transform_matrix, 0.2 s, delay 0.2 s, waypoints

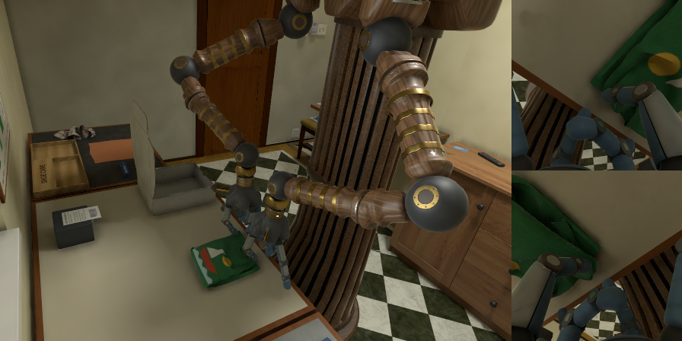R 360 69 805, 4 13 -99, -99 -14 -5, 32, tips 0 -24 177, 146 0 157, 0 27 179, 26 0 113. L 342 207 805, 7 -12 -99, 99 14 5, 31, tips 0 24 176, 146 0 157, 0 -27 179, 26 0 113. Base. Camera 759 968 1568, -38 -80 -47, -92 38 9
right matrix: 0.145 -0.989 0.036 0.360 -0.982 -0.139 0.130 0.069 -0.124 -0.054 -0.991 0.805; gripper: 0.032; thumb: 0.000 -0.024 0.177; index: 0.146 0.000 0.157; middle: 0.000 0.027 0.179; ring: 0.026 0.000 0.113
left matrix: -0.135 0.989 0.067 0.342 0.983 0.142 -0.117 0.207 -0.125 0.050 -0.991 0.805; gripper: 0.031; thumb: 0.000 0.024 0.176; index: 0.146 0.000 0.157; middle: 0.000 -0.027 0.179; ring: 0.026 0.000 0.113
base: 0.000 0.000 0.000

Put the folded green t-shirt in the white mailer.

right matrix: 0.138 -0.990 -0.018 0.347 -0.983 -0.139 0.123 0.067 -0.124 0.001 -0.992 0.806; thumb: 0.000 -0.024 0.176; index: 0.145 0.000 0.158; middle: 0.000 0.027 0.180; ring: 0.025 0.000 0.113
left matrix: -0.141 0.990 0.015 0.329 0.983 0.142 -0.120 0.205 -0.121 -0.002 -0.993 0.806; thumb: 0.000 0.025 0.178; index: 0.145 0.000 0.157; middle: 0.000 -0.026 0.179; ring: 0.025 0.000 0.113
